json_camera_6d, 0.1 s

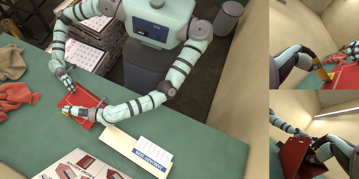R -309 4 906, 55 83 6, 14 -2 -99, 28, tips 13 19 104, 18 59 106, 3 60 105. L -299 89 802, -75 2 66, 65 16 74, 24, tips 12 -27 105, 18 -63 104, 9 -66 105. Base. Camera 904, 2 -44 -90
{"right": {"position": [-0.309, 0.004, 0.906], "rotation": [0.821, -0.555, 0.133, 0.145, -0.023, -0.989], "gripper": 0.028, "thumb": [0.013, 0.019, 0.104], "index": [0.018, 0.059, 0.106], "middle": [0.003, 0.060, 0.105]}, "left": {"position": [-0.299, 0.089, 0.802], "rotation": [0.089, -0.987, 0.132, 0.654, 0.158, 0.740], "gripper": 0.024, "thumb": [0.012, -0.027, 0.105], "index": [0.018, -0.063, 0.104], "middle": [0.009, -0.066, 0.105]}, "base": [0.000, 0.000, 0.000]}

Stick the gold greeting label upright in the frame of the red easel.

{"right": {"position": [-0.309, 0.004, 0.906], "rotation": [0.821, -0.555, 0.133, 0.145, -0.023, -0.989], "gripper": 0.020, "thumb": [0.013, 0.024, 0.104], "index": [0.018, 0.053, 0.106], "middle": [0.003, 0.056, 0.105]}, "left": {"position": [-0.299, 0.090, 0.802], "rotation": [0.089, -0.987, 0.131, 0.654, 0.158, 0.740], "gripper": 0.024, "thumb": [0.012, -0.028, 0.105], "index": [0.016, -0.065, 0.104], "middle": [0.011, -0.065, 0.105]}, "base": [0.000, 0.000, 0.000]}
